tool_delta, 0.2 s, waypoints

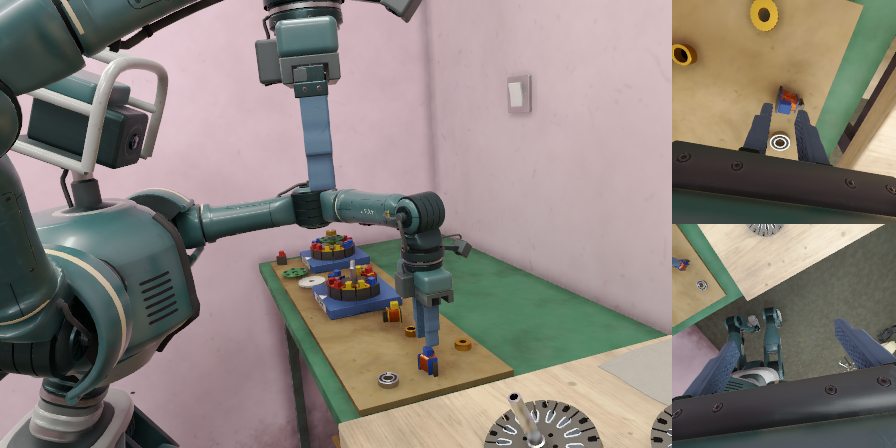R -19 55 469, 0 100 0, 3 0 -100, 110. L 114 388 788, 0 100 1, 28 1 -96, 27. Base. Camera 465, -2 23 97, 100 10 0

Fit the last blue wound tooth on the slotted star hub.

R500500500 L500500520500500500500 B500500500
